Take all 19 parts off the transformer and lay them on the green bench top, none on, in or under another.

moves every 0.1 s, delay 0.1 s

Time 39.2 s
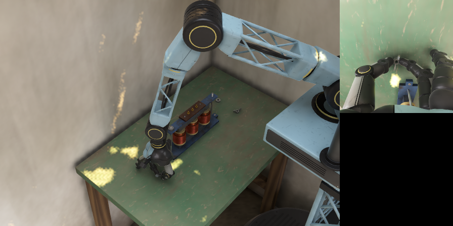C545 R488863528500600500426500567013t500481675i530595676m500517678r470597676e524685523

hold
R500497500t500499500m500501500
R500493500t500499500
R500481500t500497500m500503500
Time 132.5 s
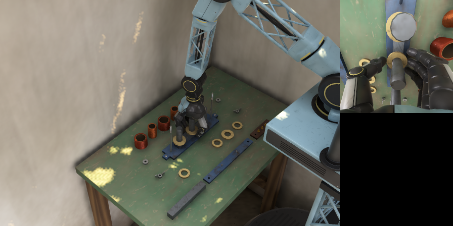C545 R523856584500600500426500567052t500463676i530534678m500539679r470534678e544674572

Rt500501499i500503500m500497499r500503500
Rt500504498i500502499m500493498r500502499
Rt500506499m500493499
R500499500t500509498i500496499m500491499r500496499
R500497500
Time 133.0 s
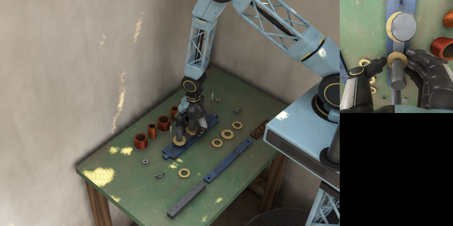C545 R523856584500600500426500567052t500464675i530533677m500539678r470533677e544674572

R500493500i500497500m500490499r500497500
R500481500t500507499i500498500m500489498r500498500
R500467500i500498500r500498500
R500455500t500507499m500488498
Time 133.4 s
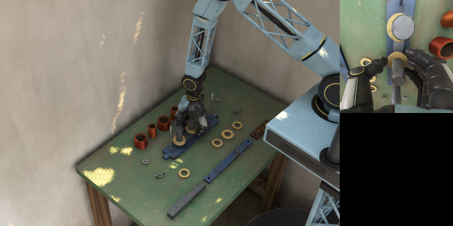C545 R523852584500600500426500567051t500465675i530530677m500540678r470530677e546671571

R501449500t500508499
R500446500
R502450497
R513473484
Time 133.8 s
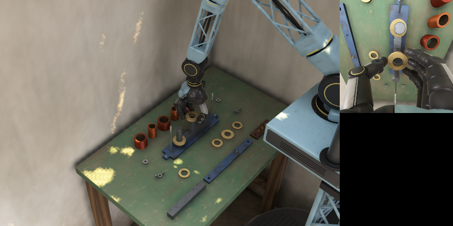C545 R523830584499600501426499567051t500466676i530529677m500540678r470529677e559650564

R525500470
R528521463
R525530463
R520536465
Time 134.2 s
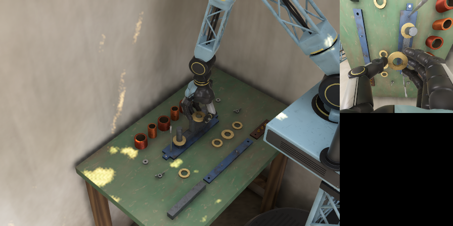C545 R532830572500600500426500567051t500466676i530529677m500540678r470529677e556650559

R516541468
R510545475
R506548482
R503546489
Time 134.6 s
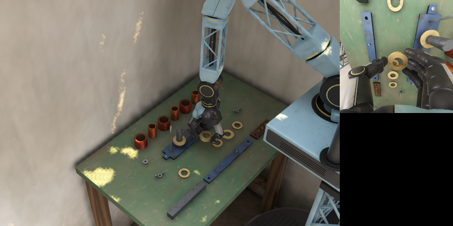C545 R537848560500600500426500567051t500466676i530529677m500540678r470528677e542666557

R502540494
R501527498
R500516500
R500506500
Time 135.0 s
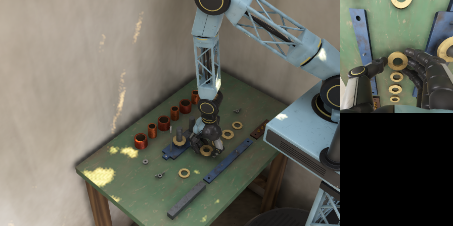C545 R538862558500600500426500567051t500466676i530529677m500540678r470528677e535678559

hold
R500500500
hold
Rt500506499i500499500m500490499r500499500
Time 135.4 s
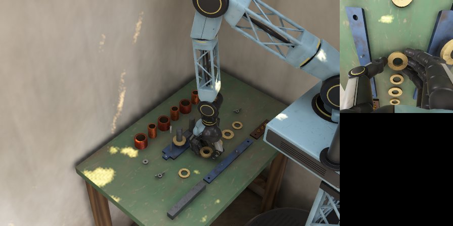C545 R538863558500600500426500567051t500466676i530529677m500540678r470528677e535679559

Rt500502500m500497500
R500500500t500499500i500501500m500501500r500501500
R500501500
R500500500t500499500i500502500r500502500
R501497500t500499500i500502500m500501500r500502500
R501493500t500497500i500504500m500503500r500504500
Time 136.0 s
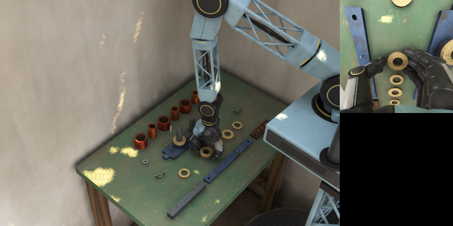C545 R538863558500600500426500567054t500464676i530529677m500542679r470529677e535679559

R500480501499500501500t500492500i500510501m500507500r500510501
R498467502498500502500t500490500i500513501m500509500r500513501
R496455504496500503500t500489500i500513501m500509500r500513501
R492451507496500503500i500509500m500505499r500509500
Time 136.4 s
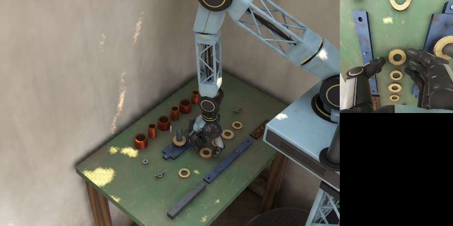C545 R537856558498600499426499567066t500458676i530538678m500548679r470538678e540671560

R486451512496500504500m500501499
R478455514495500504500m500498500
R469464518495500503500
R460476520495500503500m500497500
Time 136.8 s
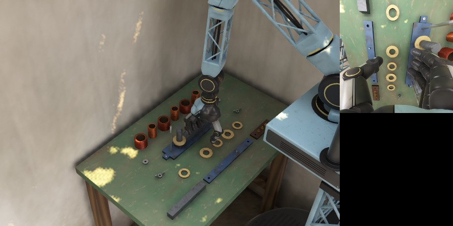C545 R532836562493600494426499567077t500451676i530546678m500551678r470546678e557654567

R456497516495500503500m500497500
R457516512495500504500m500497500
R467535507496500504500
R478545503496500504500
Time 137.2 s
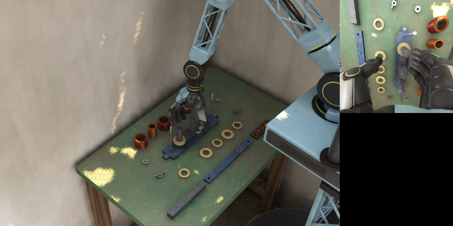C545 R515833568489599488426500567074t500451676i530547678m500548678r470547678e561656576

R490547500497500503500
R497541500498500503500
R500529500
R501518499
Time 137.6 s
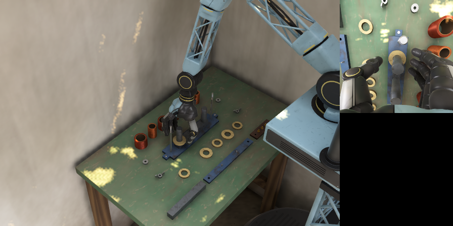C545 R509851569486598483426501567073t500451676i530547678m500547678r470547678e555674587

R501508499
hold
hold
Rt500502500i500498500m500498500r500498500
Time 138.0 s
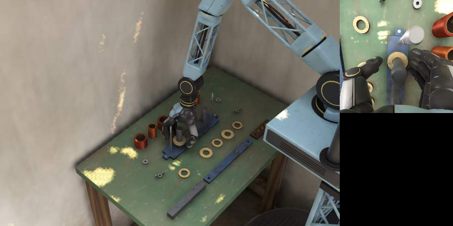C545 R509855569485597483426500567073t500451676i530547678m500547678r470547678e553678589

Rt500505500i500495500m500495500r500495500
Rt500509500i500491500m500491500r500491500
Rt500511500i500489500m500489500r500489500
Rt500512500i500488500m500488500r500488500
Rt500512500i500488500m500500499r500489500
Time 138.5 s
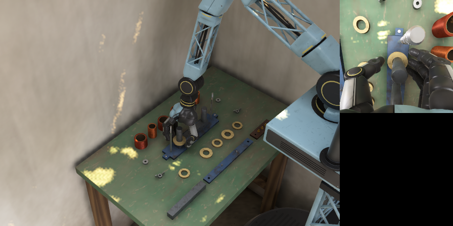C545 R509855569485597484426500567057t500460676i530537678m500540679r470537678e553678589

R501500500t500500499i500502500m500499499r500501500
Rt500501499i500503500m500496499r500503500
Rt500504498i500503499m500491499r500502499
Ri500499499m500493499
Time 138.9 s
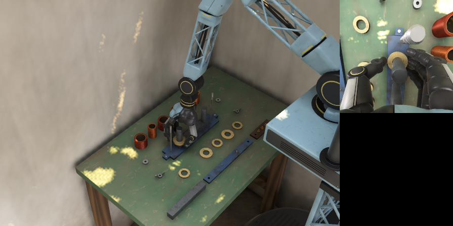C545 R509855569485597484426500567053t500463676i530535678m500540678r470534678e553678589

Rt500509498i500495499m500490499r500495499
R500497500
R500493500
R500480500i500498500m500488498r500498500
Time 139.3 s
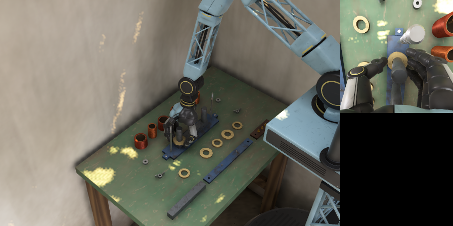C545 R509855569485597483426500567051t500465675i530531677m500540679r470531677e553678589

R500466500
R500454500i500499500
R500448500t500508499i500499500r500499500
R501446499
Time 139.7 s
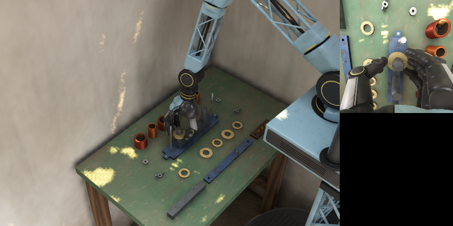C545 R509840569484597484426499567051t500465675i530529677m500540679r470529677e562662584

R504450496500500499500
R516472482502500497500
R526498468504500496500
R528517461504500495500
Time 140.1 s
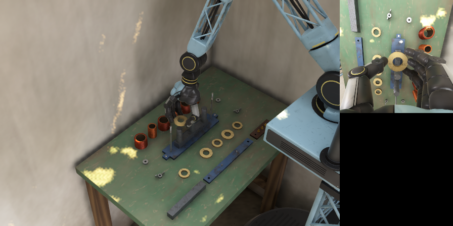C545 R512824567486598485426499567051t500466676i530529677m500540679r470529677e568651577

R525524464504500495500
R521530469505500495500
R517536472505500496500
R511543476505500496500
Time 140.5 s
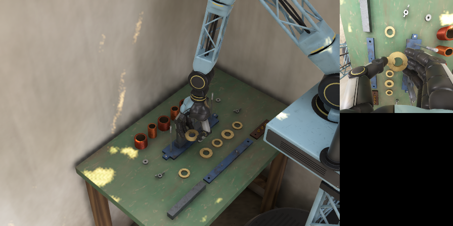C545 R523835551492599492426500567051t500466676i530528677m500540679r470529677e551655558

R506550483505500495500
R501550490505500495500
R500546495505500496500
R500534499504500498500
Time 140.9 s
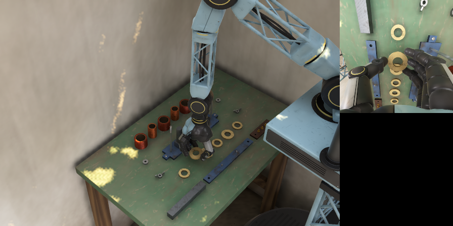C545 R525852545498600497426501568051t500466676i530528677m500540679r470529677e537668548

R500522500
R500511499
R500504500
hold
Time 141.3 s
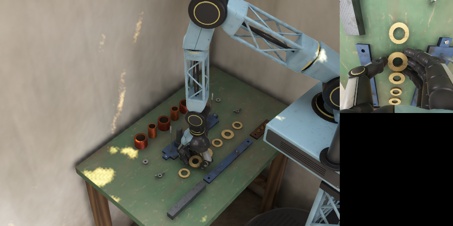C545 R525863544500600500426500568051t500466676i530528677m500540679r470529677e530679543

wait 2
R500500500t500504499m500493499
R500501500t500499500m500499500
Ri500501500m500501500r500501500
hold
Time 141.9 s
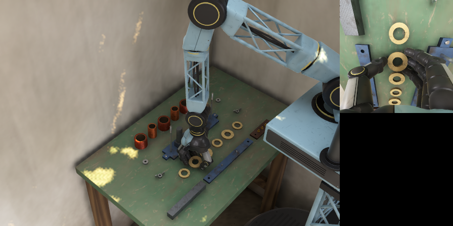C545 R525863544500600500426500568052t500464676i530528677m500540679r470529677e530679543

R500497500t500499500i500502500m500501500r500502500
R500493500i500502500m500501500r500502500
R500479500t500494500i500506500m500505500r500506500
R500465500t500491500i500511501m500508500r500511501
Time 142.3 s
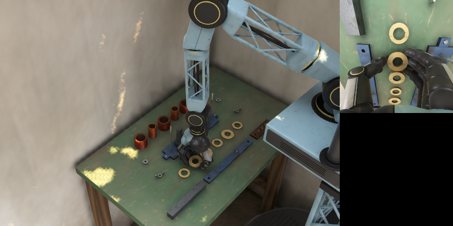C545 R525862544500600500426500568055t500463676i530530677m500542679r470531677e530678543

R500453500t500489500i500514501m500510500r500514501
R501448500t500488500i500515501m500510500r500514501
R500445500t500488500i500514500m500510499r500513500
R500445500t500488500i500513500m500511499r500513500
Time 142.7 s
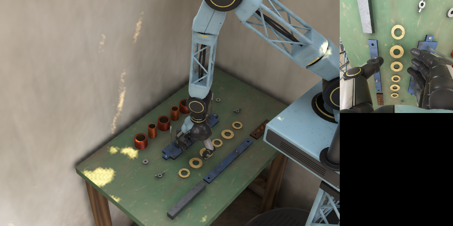C545 R525839544499600500426499568081t500450676i530548678m500554679r470548678e544656539

R501445500t500489500i500511500m500510500r500511500e541455493
R500448500m500506500e541459494
R500457500m500502500e534468494
R500469500m500499500e525478494
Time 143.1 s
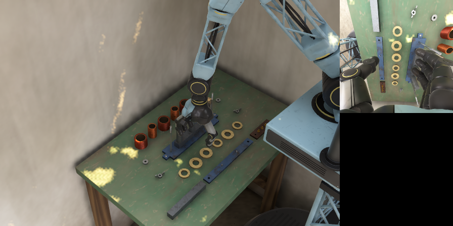C545 R525819544499600500426499567099t500440676i530558678m500563678r470558678e560640536

R499484500m500498500
Rm500497500
R500500500m500497500
hold
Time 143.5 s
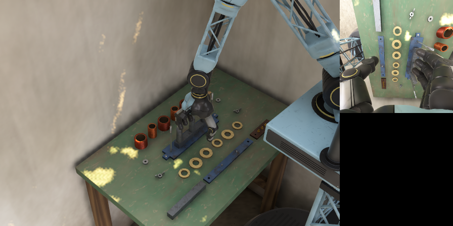C545 R525815544500600500426500568098t500440676i530559678m500561678r470558678e563637535

hold
hold
hold
hold
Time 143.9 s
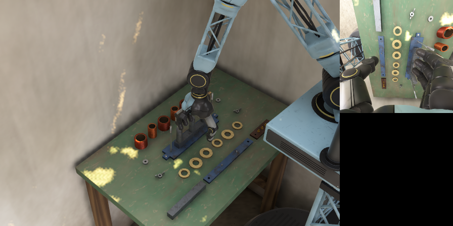C545 R525815544500600500426500568097t500439676i530559678m500560678r470558678e563637535

hold
hold
hold
hold
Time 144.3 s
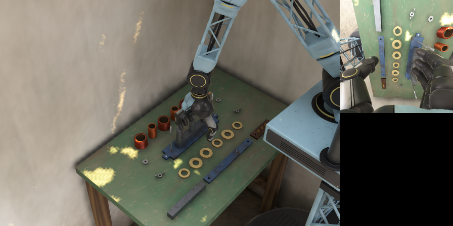C545 R525815544500600500426500568097t500439676i530559678m500560678r470558678e563637535

done
